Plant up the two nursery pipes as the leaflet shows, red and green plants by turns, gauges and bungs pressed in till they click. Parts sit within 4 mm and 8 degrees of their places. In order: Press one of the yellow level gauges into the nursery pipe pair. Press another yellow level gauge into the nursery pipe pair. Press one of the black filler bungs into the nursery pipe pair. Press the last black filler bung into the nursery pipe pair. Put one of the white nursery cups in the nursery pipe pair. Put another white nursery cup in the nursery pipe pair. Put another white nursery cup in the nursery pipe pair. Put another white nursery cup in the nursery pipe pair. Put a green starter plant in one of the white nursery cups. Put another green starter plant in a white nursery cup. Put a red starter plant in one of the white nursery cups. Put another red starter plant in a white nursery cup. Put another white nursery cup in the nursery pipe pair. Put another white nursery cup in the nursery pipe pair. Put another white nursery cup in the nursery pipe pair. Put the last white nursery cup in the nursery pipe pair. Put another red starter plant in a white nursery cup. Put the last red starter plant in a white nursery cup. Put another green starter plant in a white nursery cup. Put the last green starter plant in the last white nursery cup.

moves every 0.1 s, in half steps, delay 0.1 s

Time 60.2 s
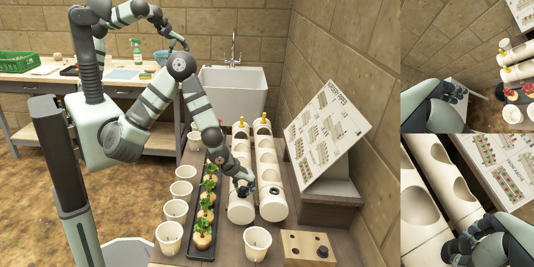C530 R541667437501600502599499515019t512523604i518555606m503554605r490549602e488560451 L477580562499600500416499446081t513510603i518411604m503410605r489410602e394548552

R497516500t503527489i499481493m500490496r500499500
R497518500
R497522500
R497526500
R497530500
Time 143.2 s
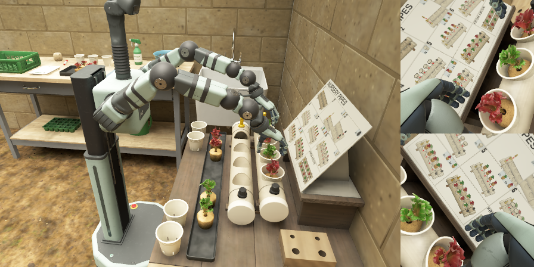C530 R565641464502600504600498500070t512498604i518581606m503580605r489581603e469570469 L572641524500600498413501549070t512502604i518419606m503420605r489419602e485575572

B472535499
B480524499
B491511499
hold
hold
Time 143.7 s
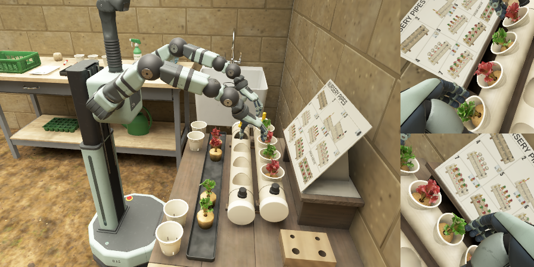C530 R554640482502600503600498500070t512498604i518581606m503580605r489581603e459571485 L560640543501600497413502549070t512502604i518419606m503420605r489419602e476577588

hold
hold
hold
hold
hold
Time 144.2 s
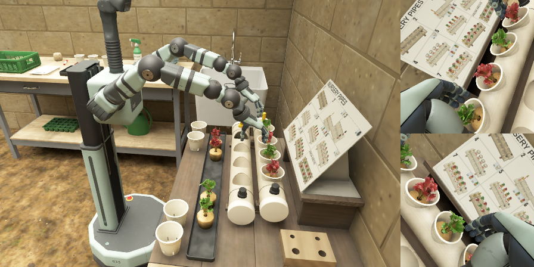C530 R554640481502600503600498499070t512498604i518581606m503580605r489581603e459571485 L560640541501600497413502549070t512502604i518419606m503420605r489419602e475576588

hold
hold
hold
R474484491499506498500t500503500i500498500m500497500r500498500 L478484517499504498500t500497500i500502499m500504500r500503500
R449476475499514498500t500507500i500494500m500494500r500495500 L458476534499510498500t500493500i500505499m500507500r500506500
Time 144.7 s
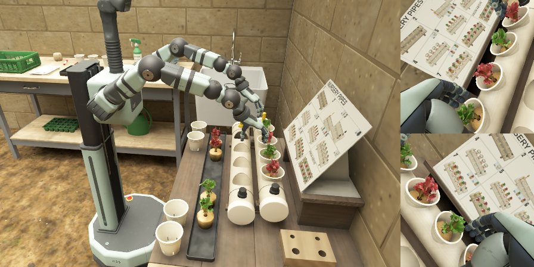C530 R554641481502600503600498499070t512498604i518581606m503580605r489581603e459571485 L561641541500600497413502549070t512502604i518419606m503420605r489419602e475576588

R425482459497520497500t500510500i500491500m500491500r500492500 L437482552497516497500t500490500i500508500m500510500r500509500
R410498451496524495500t500511500i500490500m500489500r500490500 L423498561497522497500t500489500i500509500m500511500r500511500
R406510446496526495500t500511500i500489500m500489500r500489500 L419512565497522497500t500489500i500511500m500511500r500511500
R407516448497526497500t500505500i500493500m500496500 L422518565497522497500t500491500i500511500m500505500r500507500
R408520445497526497500t500504500i500498500m500499500r500494500 L423522567497522497500t500497500i500505500m500505500r500505500
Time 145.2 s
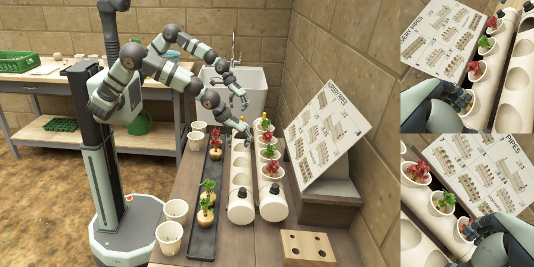C530 R536639470506600501598494482045t513511605i517569606m503568606r489569603e444559480 L545639554503600495422505562045t512489605i518431605m503433605r489432602e466561600

R408520445497528497500t500499500i500499500m500498500r500499500 L422522565497522497500t500497500i500504500r500504500
R407522448497526497500t500502500i500496500m500495500r500497500 L420522564497522497500t500499500i500501500m500501500
R406524449497526497500t500501500i500498500m500499500 L420524564499522498500t501493499i500504500m500502500
R409526449497526497500t500508499i500495499m500498499 L423528564499522498500t500499500i500501500m500501500
R410530448497526497500t500502500i500499500m500499500 L423532564497522497500t500496500i500502500m500502500
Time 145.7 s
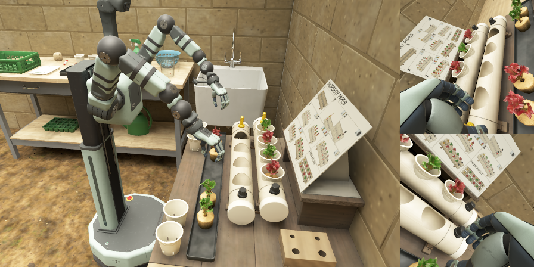C530 R511645456509600497591491459036t513514605i517563606m503563606r489563603e429554474 L524645570505600492436509576033t513483604i518438605m503438605r490438602e458554615

R411534450497526497500t500503500i500497500m500498500 L425536563497522497500t500502500i500499500m500500501
R413538451497526497500t501507499i500495500m500496500 L426542561499520498500m500499500
R417546453497524497500t500499500i500501500m500499500e486510478 L429550559499520498500t500502500m500499500
R422554456497522497500t500498500i500502500e515508493 L432556553497520497500
R432564461499520498500e545512503 L444564546499516498500
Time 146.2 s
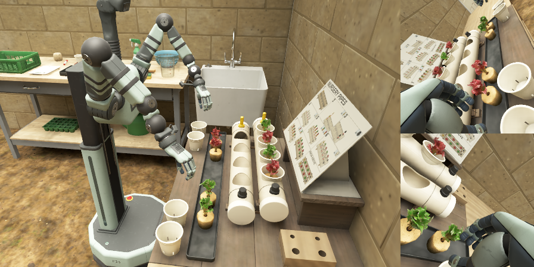C530 R488655442510599492578487439026t513521604i517559605m503560605r489563603e420554468 L504656586506599489452513587032t513483604i518438605m503438605r490438602e456555631

R446568468499516498500e554524493 L458568537499512498500
R466562479499510498500e543534476 L474562522500508500500
R481552490 L485548510500504500500
R490530495502502499500 L493526504
hold
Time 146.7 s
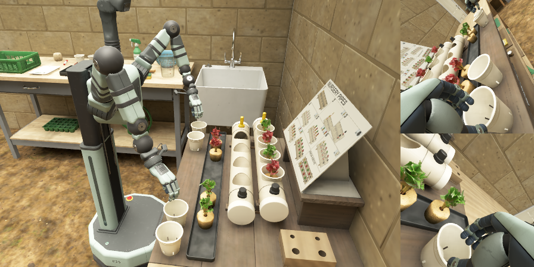C530 R476671435510599490570485430031t513517604i517561605m503561605r489563603e430560464 L495672594506599487461514591033t513483604i518438605m503438605r490438602e463565641

hold
hold
R498514504t500501500i500498500m500498500r500497499 L500516497t500498500i500502500m500502500r500502500
R498532507t500504500i500495500m500495500r500494499 L500532494500502500500t500495500i500505500m500505500r500505500
R498538504i500495500m500495500 L500538497m500505500r500505500
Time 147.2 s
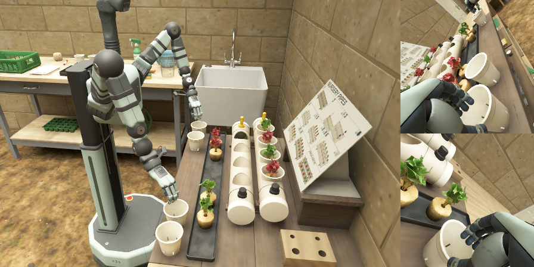C530 R475674435511599490570486430031t513517604i517561605m503561605r489562602e431562462 L494674594506599487461514591032t513483604i518438605m503438605r490439602e465567641

R500536503t500504500i500495500m500495500r500495500 L500536500t500496500i500505500m500505500r500505500
R497526503t500504500i500495500m500495500r500496500 L497528500t500496500i500505500m500505500r500505500
R497516503i500495500m500495500r500496500 L497518500t500496500i500505500m500505500r500505500
R498508501t500503500i500495500m500495500r500496500 Lt500496500i500505500m500505500r500505500
Rt500504500i500494500m500495500r500496500 Lt500496500i500505500m500505500r500505500
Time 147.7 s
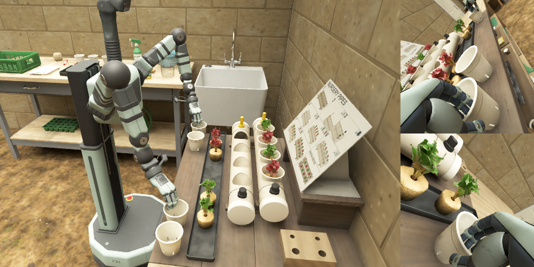C530 R475682435511599490570486430017t513523604i517553605m503553605r489554602e436569458 L495682593505599487462514591018t513476604i518446605m503446605r490447602e471575642

Ri500494500m500495500r500496500 Lt500496500i500505500m500505500r500505500
Rt500504500i500494500m500495500r500496500 Lt500496500i500505500m500505500r500506500
Rt500504500i500494500m500495500r500496500 Lt500496500i500505500m500505500r500506500
Rt500504500i500495499m500495499r500495500 Lt500496500i500506500m500505500r500505500
Rt500504500i500496499r500495500 Lt500495500m500505500
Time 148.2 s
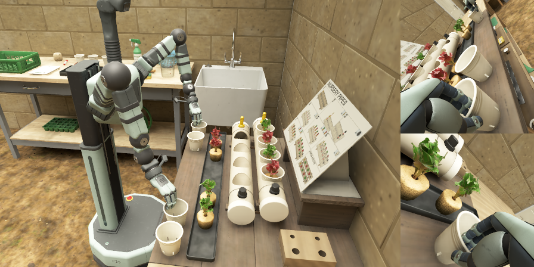C530 R475683435511599490570486430005t513528604i517545606m503545606r489548602e436570458 L495683593506599487461514591005t513471604i518453606m503454606r489455603e471575642

Rt500502499m500499499r500494500 Lt500496498i499503498m500501499r500504500
Rt500507498i500495499m500499500r500493500 Lt500491497i499504498m500500499r500502499
Rt501511496i499492497m500498499r501499500 Lt501487494i499507496m500501498r501503498
Rt501514495i499491496r501498499 Lr501503499
Rm500497499r501498499 Lt501488496i499509497m500502499r500502499
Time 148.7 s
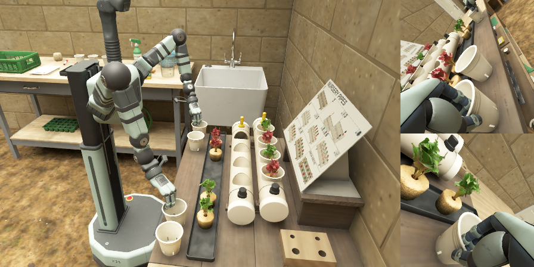C530 R475683435511599490570486430001t513529604i518543606m503542605r489542603e436569458 L495683593506599487461514591000t513469604i517455606m503457604r489458602e471575642

Rt500513496r500498499 L497500500r500502499
R497500500 Lr500502499
Rm501499499r500498499 Lt500488496
L498500501
hold
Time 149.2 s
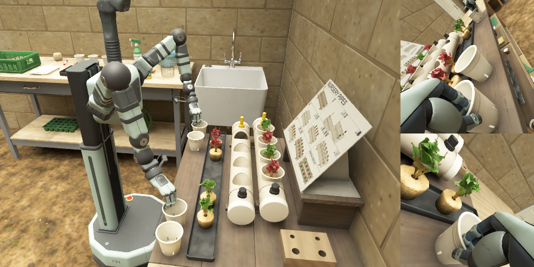C530 R475683435511599490570486430000t514530604i517543605m503540604r489542603e436570458 L495683593506599487461514591000t514468604i517455606m503458604r489458602e471575642

hold
R498458501 L500468500
R501418504497498500500 L502434499
R506394510497496500500 L503412495500498500500
R514390519500492500500e472424596 L509408489500496500500
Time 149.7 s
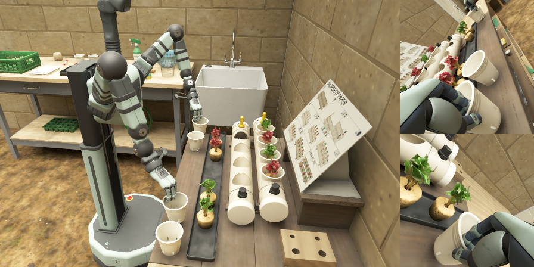C530 R476672436511599490571485431000t514530604i517543605m504541604r489542603e432563463 L495674593506599487461514591000t514468604i517455606m503458604r489458602e467569641

R529396530500488500500e497436622 L521410482500494500500
R544408541497484500500e516454632 L533416474500492500500t499489496
R559424552497480500500e526476625 L546426465499490498500
R568436560499476498500e530490611 L554434456499488498500
R573452566499472498500e524500583 L559448449499486498500
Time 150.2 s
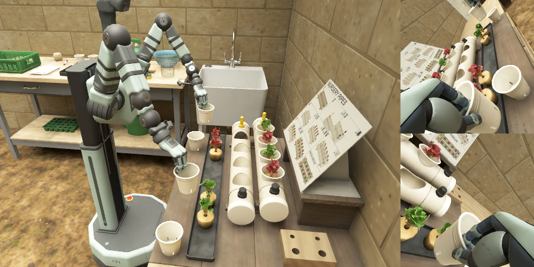C530 R488647446513599490580484442000t514530604i517543605m504541604r489542603e431548493 L504652586507599487455515588000t513468604i517455606m503458604r489458602e454554633

R577464571499470498500 L564456445500486497500
R578478572499470498500 L567468442499484496500
R581488573499470498500t499512495i500492497r501497498 L568478438497484497500
R583496574499468498500 L570488440497484497500
R584502576497468497500 L571494441497484497500
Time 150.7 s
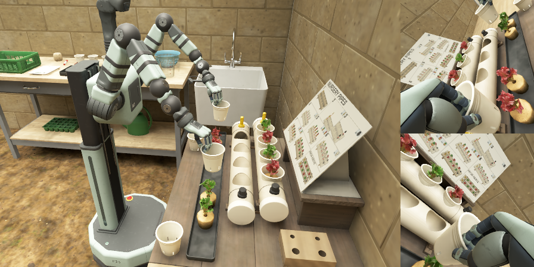C530 R510640466516598493592482466000t514530604i518543606m504541604r489542602e437549508 L522643571510599487443516581000t513468604i517455606m503458604r489458602e456553620

R582506577497468497500e538522501 L572498440499484496500
R581512575497470497500e543526497 L570506440499484496500
R577522571499472498500e551536498 L564518445499484498500
R570536566499474498500 L556530452499486498500t498489496
R550546549499480498500 L538540467500490497500
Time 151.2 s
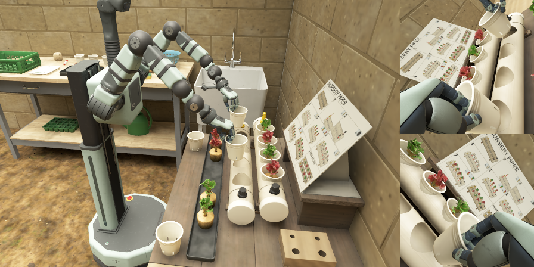C530 R532644485519598495598481493000t514530604i519543606m504541604r490542602e447556509 L541646555514598488432518572000t513468604i517455606m503458604r489458602e467560606

R528546526500488497500 L518540484500494497500
R509528513 L503524495
hold
L496498501
hold
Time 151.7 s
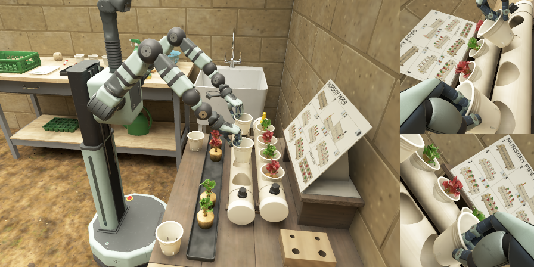C530 R538652491520598497598480500000t514530604i519543606m504541604r490542602e455562509 L546652552515598489430519569000t513468604i517455606m503458604r489458603e472567601

R499502498 L498504501
R502518499501498504500 L497520500499500498500
R501536502504498507500 L496538498
R500550503 L496552498
R498556501 L497556500
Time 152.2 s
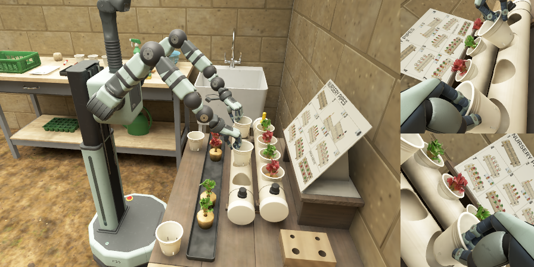C530 R538658491517598499598483501000t514530604i519543606m504541604r490542602e457564507 L545658552516598488430519569000t513468604i517455606m503458604r489458603e474569601

R498550501 L497550500
R498540501500500500500 L496540501
R496530501 L497532503
R496524501 L497524503
L497514500
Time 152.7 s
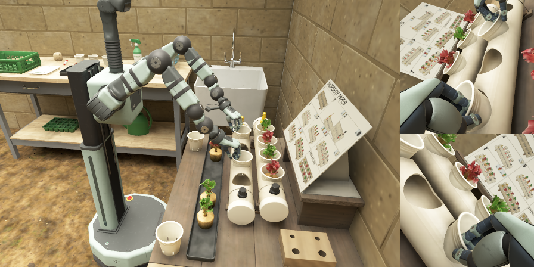C530 R538669491517599499599483501000t514530604i519543606m504541604r490542602e463571506 L545670552516598488430519569000t513468604i517455606m503458604r489458603e479576599

R498504501 L498504501
hold
hold
Rt500509497i499494498m500499500r500498499 L498498501498500501500t498492497i501507497
R497496500t500503499i499498499r500499500 L498496501t499497499i500502499m500501500r500501500
